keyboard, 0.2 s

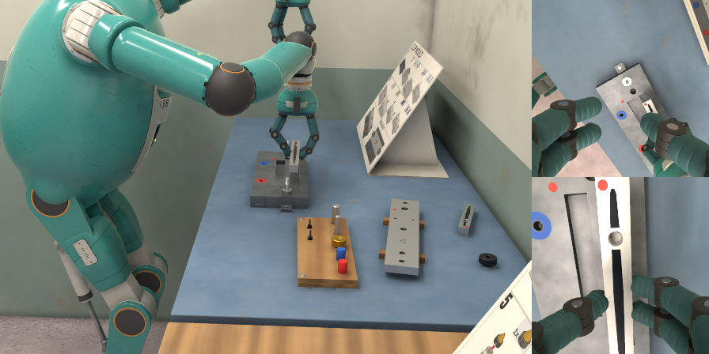R 75 456 1434, 0 100 1, 100 0 -7, 14, tips 0 -17 144, 12 14 146, -12 14 146. L 67 239 1608, 1 100 -1, 82 -1 -58, 30, tips 0 24 145, 12 -22 147, -12 -22 147. Base. Camera 533, 1 34 94, 100 -2 0

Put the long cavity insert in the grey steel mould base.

R> f13 w3 q1 x14
